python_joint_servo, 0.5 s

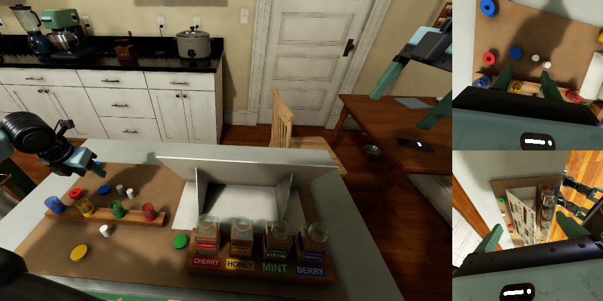R joints 134 29 -94 59 -61 104 -74, 570 -209 415, -9 24 -97, -94 -33 1, 110. L joints 103 89 -90 108 77 -67 32, 448 522 157, 33 6 -94, 17 -99 0, 56. Torso joints 457. Base. Head 15 40. Camera 165 22 582, 74 20 -64, 26 -97 0
right.servo_j([2.347, 0.507, -1.640, 1.036, -1.057, 1.816, -1.284])
right.gripper.move(0.110)
left.servo_j([1.794, 1.552, -1.562, 1.893, 1.349, -1.165, 0.561])
left.gripper.move(0.056)
torso.move(0.457)
base.move(0.000, 0.000, 0.000)
head.move(0.261, 0.697)

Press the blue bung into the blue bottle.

right.servo_j([2.351, 0.507, -1.639, 1.035, -1.057, 1.818, -1.284])
left.servo_j([1.785, 1.382, -1.703, 1.327, 1.547, -0.834, 0.142])
head.move(0.259, 0.697)
